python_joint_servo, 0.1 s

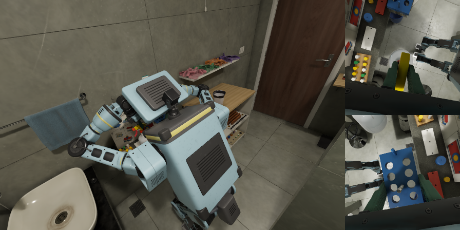R joints 123 45 -75 123 107 -79 -10, 405 -93 222, 0 41 -91, 100 0 0, 64. L joints 130 40 -63 124 117 -97 7, 353 111 305, 2 -26 -97, -100 -8 0, 21. Torso joints 378. Base. Camera -382 380 864, 67 -49 -56, -65 -75 -12
right.servo_j([2.150, 0.788, -1.311, 2.150, 1.860, -1.382, -0.177])
right.gripper.move(0.064)
left.servo_j([2.277, 0.695, -1.093, 2.168, 2.037, -1.699, 0.116])
left.gripper.move(0.021)
torso.move(0.378)
base.move(0.000, 0.000, 0.000)

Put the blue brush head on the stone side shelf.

right.servo_j([2.151, 0.789, -1.310, 2.152, 1.861, -1.382, -0.175])
right.gripper.move(0.054)
left.servo_j([2.279, 0.694, -1.092, 2.169, 2.039, -1.699, 0.118])
left.gripper.move(0.000)
base.move(0.004, 0.026, 0.000)
